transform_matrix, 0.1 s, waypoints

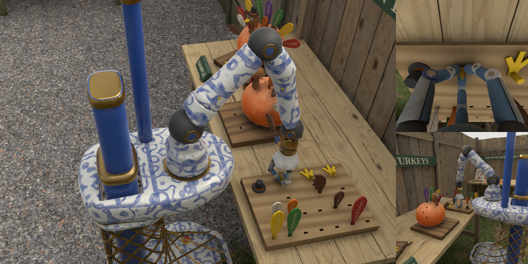R 408 -24 47, 0 0 -100, 86 -51 0, 9, tips 0 -13 145, 12 6 145, -11 6 146. Base. Camera -123 -958 1230, 16 72 -68, 98 -22 0
matrix: 0.511 0.860 0.005 0.408 0.860 -0.511 -0.001 -0.024 0.002 0.005 -1.000 0.047; gripper: 0.009; thumb: 0.000 -0.013 0.145; index: 0.012 0.006 0.145; middle: -0.011 0.006 0.146
base: 0.000 0.000 0.000

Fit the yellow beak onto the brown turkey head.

matrix: 0.511 0.860 0.005 0.408 0.860 -0.511 -0.001 -0.024 0.002 0.005 -1.000 0.048; gripper: 0.014; thumb: 0.000 0.009 0.132; index: -0.016 -0.009 0.125; middle: 0.015 -0.009 0.126
